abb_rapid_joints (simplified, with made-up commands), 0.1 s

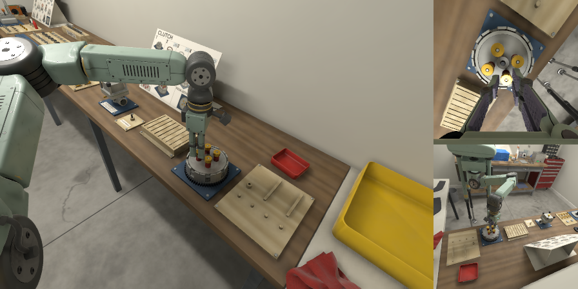R joints -73 107 85 109 72 89 16, 671 131 104, 0 -1 -100, -79 -61 0, 25. Torso joints 619. Base. Camera 378 -246 547, 52 54 -66, 76 -64 8
MoveAbsJ [-73.2,107.1,85.1,108.8,72.2,88.6,16.0], v10, fine, tool0;
g_MoveTo 24.9;
Set_torso [618.9];
Set_base [0.0,0.0,0.0];

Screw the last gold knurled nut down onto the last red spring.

MoveAbsJ [-72.7,104.3,83.1,108.9,74.3,91.5,44.0], v150, fine, tool0;
g_MoveTo 15.9;
